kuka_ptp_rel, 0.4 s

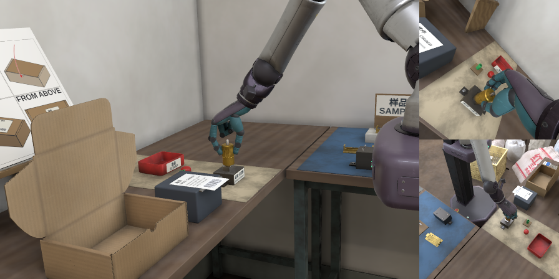R joints 44 51 8 89 57 25 -98, 558 -283 87, 0 -1 -100, 99 13 0, 24, tips 15 25 124, 24 64 125, 5 63 124, -10 42 56, -22 42 51. Torso joints 675. Base. Camera 93 828 431, 41 -88 -25, -91 -41 -6

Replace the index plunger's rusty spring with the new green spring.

PTP_REL {A1 -0.71, A2 12.06, A3 1.61, A4 -25.44, A5 -21.46, A6 35.97, A7 -17.55}
GRIP(8.8)
SET_thumb({thumb_x 0.1, thumb_y 4.5, thumb_z -2.0})
SET_index({index_x -0.4, index_y -1.4, index_z -0.2})
